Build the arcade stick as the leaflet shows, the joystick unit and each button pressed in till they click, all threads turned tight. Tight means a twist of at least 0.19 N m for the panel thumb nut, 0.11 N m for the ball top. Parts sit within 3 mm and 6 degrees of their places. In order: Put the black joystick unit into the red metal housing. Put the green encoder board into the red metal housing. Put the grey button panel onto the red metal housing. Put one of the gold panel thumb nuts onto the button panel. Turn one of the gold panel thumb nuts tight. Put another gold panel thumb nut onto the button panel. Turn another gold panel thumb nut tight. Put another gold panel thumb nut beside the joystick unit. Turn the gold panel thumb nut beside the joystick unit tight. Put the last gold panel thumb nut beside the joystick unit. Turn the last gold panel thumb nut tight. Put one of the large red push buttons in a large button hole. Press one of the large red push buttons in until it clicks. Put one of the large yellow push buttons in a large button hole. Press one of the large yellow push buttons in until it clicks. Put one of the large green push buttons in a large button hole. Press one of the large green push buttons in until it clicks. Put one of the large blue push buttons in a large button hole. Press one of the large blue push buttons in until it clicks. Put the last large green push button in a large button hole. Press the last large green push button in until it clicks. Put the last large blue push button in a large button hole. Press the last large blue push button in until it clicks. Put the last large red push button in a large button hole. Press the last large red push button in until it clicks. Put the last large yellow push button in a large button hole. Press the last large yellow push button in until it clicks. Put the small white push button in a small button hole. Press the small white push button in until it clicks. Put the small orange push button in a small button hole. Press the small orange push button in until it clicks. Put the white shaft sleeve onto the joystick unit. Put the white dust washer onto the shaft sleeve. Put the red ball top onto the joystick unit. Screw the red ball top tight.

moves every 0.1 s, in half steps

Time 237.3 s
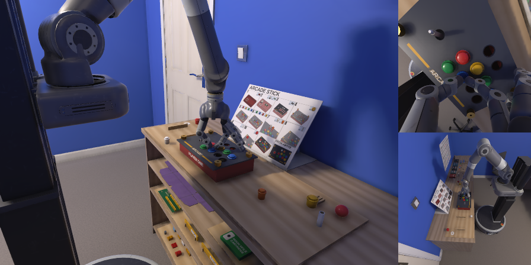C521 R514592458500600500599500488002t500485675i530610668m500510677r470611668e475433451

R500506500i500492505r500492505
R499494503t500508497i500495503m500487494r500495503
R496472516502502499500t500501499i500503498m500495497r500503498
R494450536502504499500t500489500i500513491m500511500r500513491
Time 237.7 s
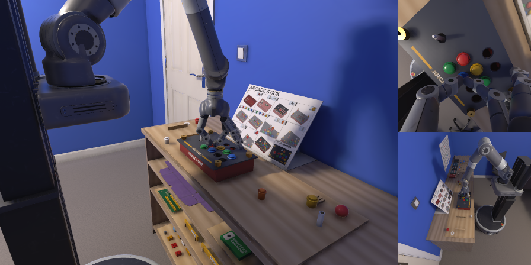C521 R514588461500600501599500486000t500486674i530607670m500507675r470607670e473431451

R491444562502508499500t500479502i500515489m500526503r500519486
R489454586503510501500t500480502i500514489m500525503r500514489
R488472601504510500500t500487501i500510492m500515501r500508493
R486486604503510498500
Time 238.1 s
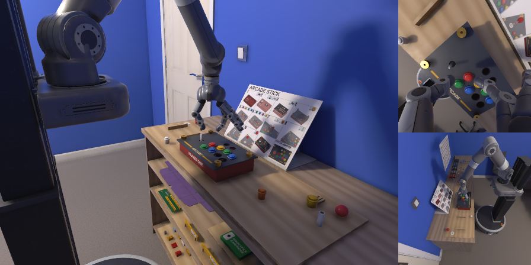C521 R512579480501600503598500479043t500466676i530624657m500532678r470624658e461427456

R485496607503512498500i500502498
R484500610504512500500
R485500612504512500500
R487500610506512499500
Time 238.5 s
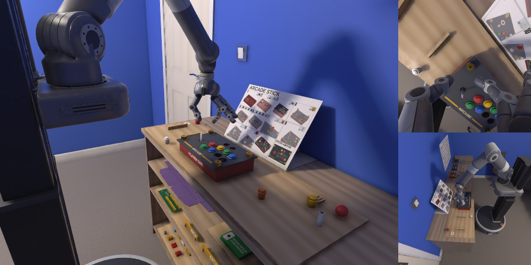C521 R508579504502600506595500470046t500464676i530624657m500533678r470625657e453433467

R484500610505512497500
R484500610505512497500
R484500610506512499500
R486500609506512499500
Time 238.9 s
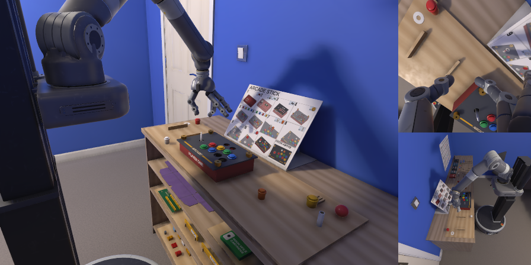C521 R505579529503600509592500461046t500464676i530625657m500533678r470625657e447441476

R487500610505512497500
R484502610505512497500
R486506609505512497500
R487512606505512497500
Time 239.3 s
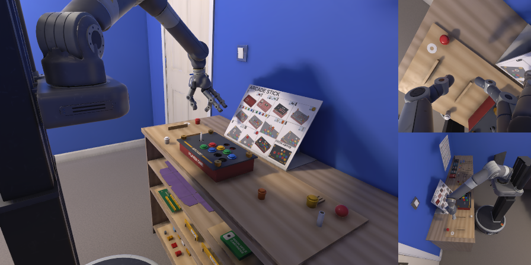C521 R502580553506599511588500452046t500464676i530625657m500533678r470625657e442454485

R486528602505510497500
R488544596507510496500
R489552591508510498500
R490552581506508499500
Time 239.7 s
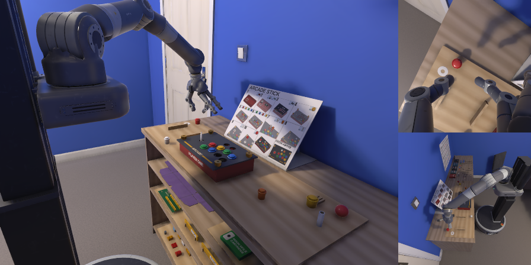C521 R499589574509599513584500445046t500464676i530625657m500533678r470625657e441473493

R494542560503506498500
R495528538503504498500
R500512519
hold
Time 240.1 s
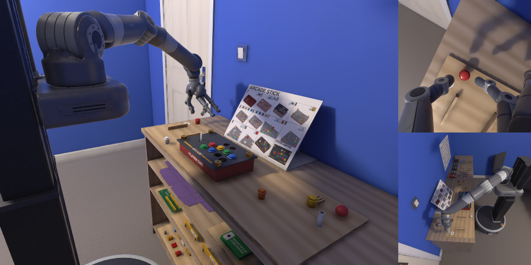C521 R497594582510599513582499443046t500464676i530625657m500533678r470625657e443487495

hold
hold
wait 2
R502500499
hold
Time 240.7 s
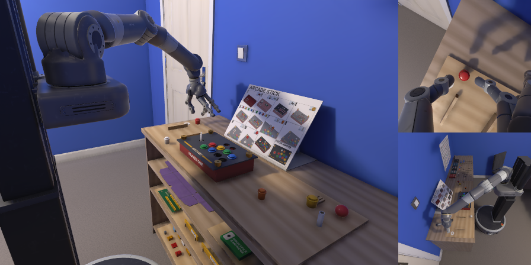C521 R498594582510599514582500443046t500464676i530625657m500533678r470625657e443487495

R502500499
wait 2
R500506500
R500514500
R499528498
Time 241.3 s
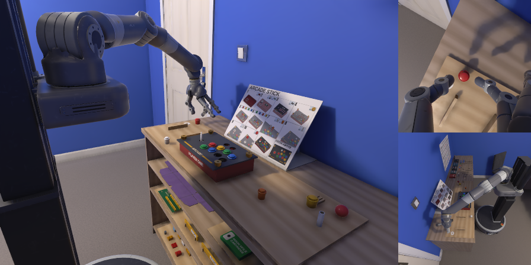C521 R498596582510599514582500443046t500464676i530625657m500533678r470625657e443488495

R499536498
R500538500
R500532500t500505500m500496500
R499522498m500495500
